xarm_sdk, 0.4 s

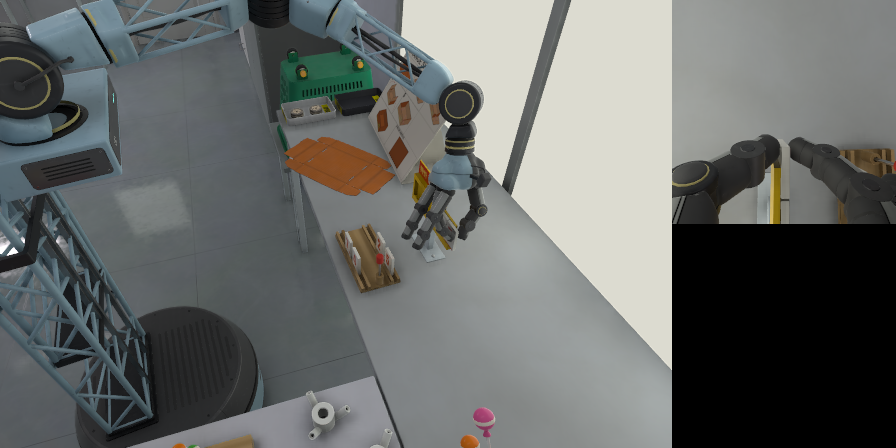R 804 -362 161, -13 -37 -92, -99 14 9, 5, tips 0 -15 176, 30 103 173, 0 13 178, -30 103 173. Base. Camera 322 -916 844, 25 69 -68, 93 -37 -4
arm.set_servo_cartesian([804.0, -361.7, 160.6, 174.7, -22.6, -95.8])
arm.set_gripper_position(29)
arm.move_thumb(0.0, -15.4, 175.6)
arm.move_index(30.3, 103.4, 173.1)
arm.move_middle(0.0, 13.1, 178.1)
arm.move_ring(-30.3, 103.4, 173.1)
base.move(0.0, 0.0, 0.0)

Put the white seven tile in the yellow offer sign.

arm.set_gripper_position(89)
arm.move_thumb(0.0, -21.3, 175.6)
arm.move_index(30.3, 110.2, 168.5)
arm.move_middle(0.0, 19.7, 178.1)
arm.move_ring(-30.3, 110.2, 168.5)
